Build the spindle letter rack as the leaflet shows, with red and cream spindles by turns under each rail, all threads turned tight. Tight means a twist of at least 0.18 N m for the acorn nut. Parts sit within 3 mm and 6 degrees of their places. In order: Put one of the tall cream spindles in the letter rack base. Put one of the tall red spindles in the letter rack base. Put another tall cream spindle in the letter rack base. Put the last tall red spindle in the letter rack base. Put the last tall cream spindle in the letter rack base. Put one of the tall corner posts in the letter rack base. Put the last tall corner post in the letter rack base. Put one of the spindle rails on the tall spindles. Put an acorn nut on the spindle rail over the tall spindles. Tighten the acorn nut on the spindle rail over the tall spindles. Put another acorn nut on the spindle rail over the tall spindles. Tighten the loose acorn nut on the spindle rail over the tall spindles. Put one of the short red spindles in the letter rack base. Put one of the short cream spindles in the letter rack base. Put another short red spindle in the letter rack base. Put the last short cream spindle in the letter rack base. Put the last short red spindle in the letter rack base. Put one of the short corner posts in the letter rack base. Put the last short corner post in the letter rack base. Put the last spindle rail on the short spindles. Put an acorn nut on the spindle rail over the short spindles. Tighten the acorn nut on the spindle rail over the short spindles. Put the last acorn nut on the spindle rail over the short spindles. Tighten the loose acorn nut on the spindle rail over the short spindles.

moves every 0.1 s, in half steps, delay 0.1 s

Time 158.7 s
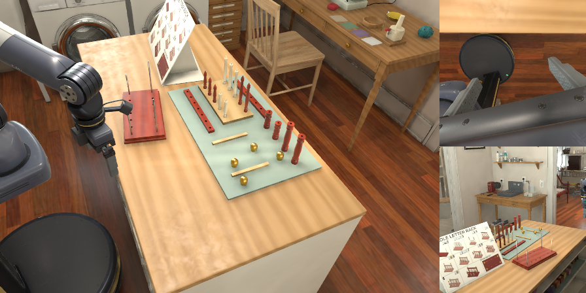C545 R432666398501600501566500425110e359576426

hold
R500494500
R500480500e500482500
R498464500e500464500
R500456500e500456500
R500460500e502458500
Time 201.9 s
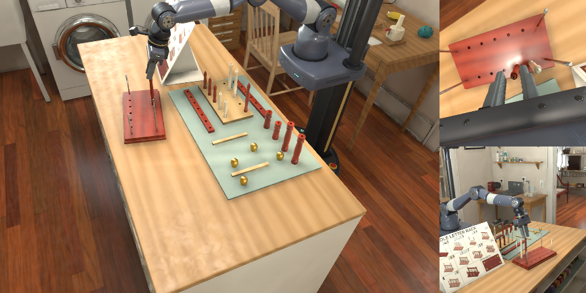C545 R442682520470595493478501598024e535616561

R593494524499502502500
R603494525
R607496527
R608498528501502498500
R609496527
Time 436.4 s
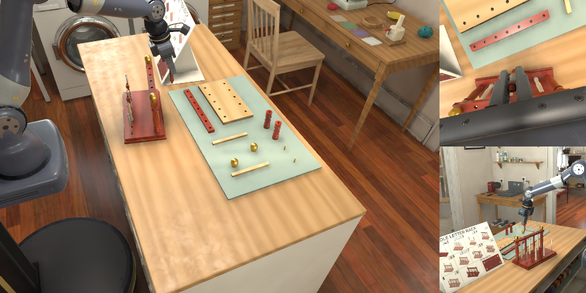C545 R465669505523597508532501405012e395574454

R416472442499506502500
R413476447
R411490451499504502500
R412510452499506502500
R426542460
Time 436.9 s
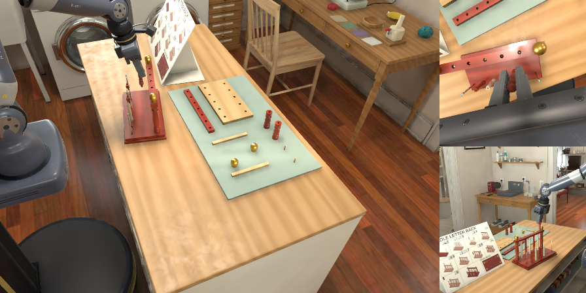C545 R438664490523597507527501404012e372564436

R445572471500504500500
R468590484500506500500
R486598492
R495604497499504502500
R498598499502504501500
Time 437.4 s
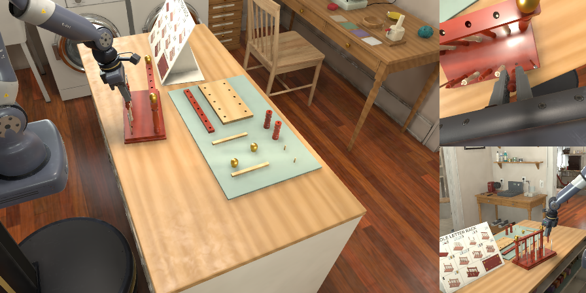C545 R430686485523597505523500403012e375565440

R500578500
R499554497500502500500
R499528497500502500500
hold
hold
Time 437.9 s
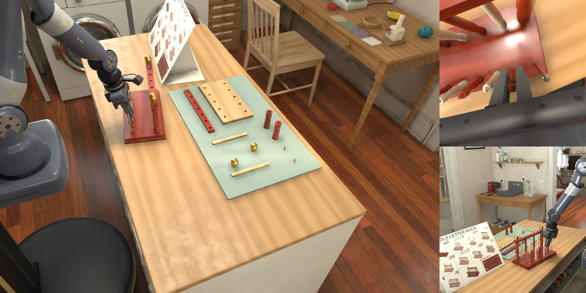C545 R430702485523597505521500402012e387571453

hold
R501500498
hold
hold
R500504500
R501508498
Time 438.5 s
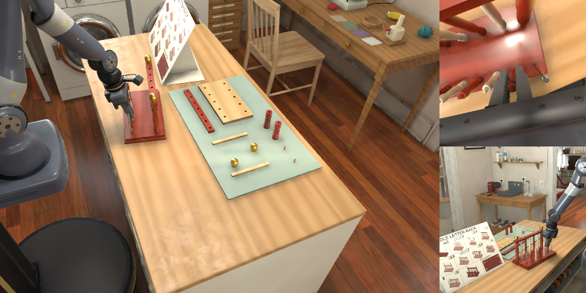C545 R430702485523597505521501402012e387571453

R501508498
R501508498
R498510499
R498512499
R500512500
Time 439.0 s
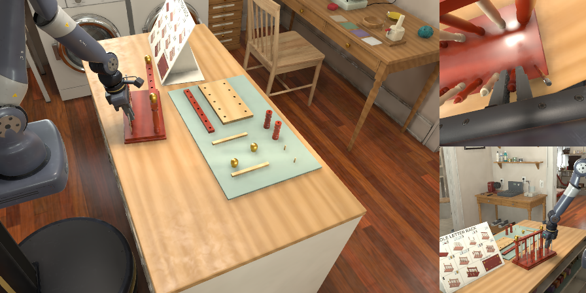C545 R430705485523597505521500402012e389572454

R500510500
R500508500
R500500500
hold
hold
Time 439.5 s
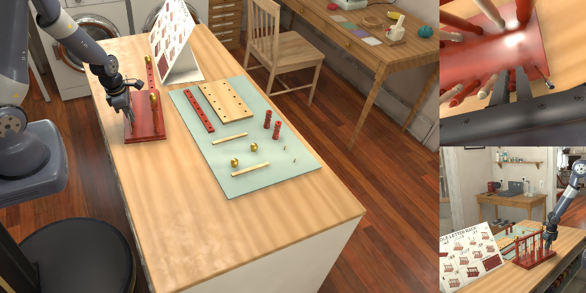C545 R430707485523597505521500402012e390573456

hold
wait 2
R500500500500500500513
hold
hold
R499498497
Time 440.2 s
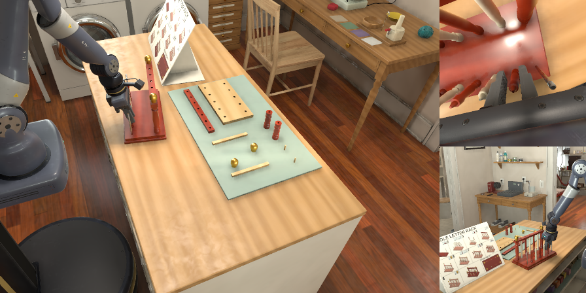C545 R430707486523597505521500402025e390574456

hold
R499486497
R499466497
R499444497
R499430497
